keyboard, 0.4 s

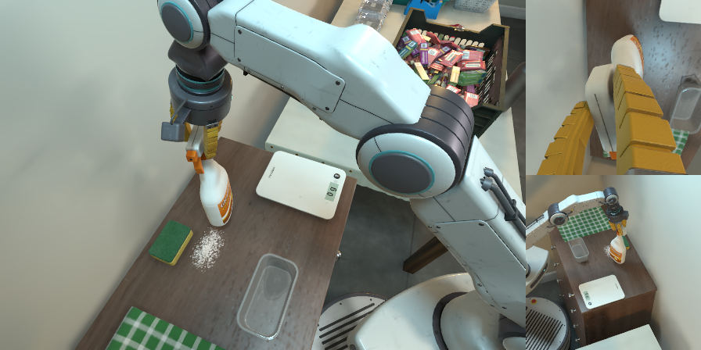R -117 380 346, -18 98 11, 98 19 -6, 36. Camera 668, -2 82 57, 100 2 0

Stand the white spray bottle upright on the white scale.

> d16 w7 e1 x35
